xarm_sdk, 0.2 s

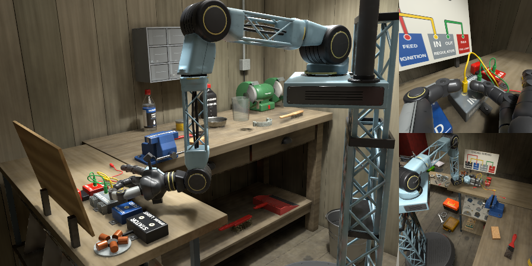R 666 507 63, 95 27 -14, 27 -96 -2, 15, tips 0 -20 158, 30 121 160, 0 18 160, -30 119 161. Base. Camera 32 1384 510, 34 -91 -25, -94 -34 -4
arm.set_servo_cartesian([666.5, 506.8, 62.9, -170.2, -82.1, 6.2])
arm.set_gripper_position(81)
arm.move_thumb(0.0, -19.7, 157.8)
arm.move_index(30.3, 121.5, 159.5)
arm.move_middle(0.0, 18.1, 159.8)
arm.move_ring(-30.3, 119.2, 161.3)
base.move(0.0, 0.0, 0.0)

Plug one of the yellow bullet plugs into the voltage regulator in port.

arm.set_servo_cartesian([668.2, 508.2, 62.0, -175.5, -78.7, 11.4])
arm.set_gripper_position(94)
arm.move_thumb(0.0, -20.5, 158.3)
arm.move_index(30.3, 124.6, 156.6)
arm.move_middle(0.0, 19.4, 159.8)
arm.move_ring(-30.3, 124.3, 156.9)
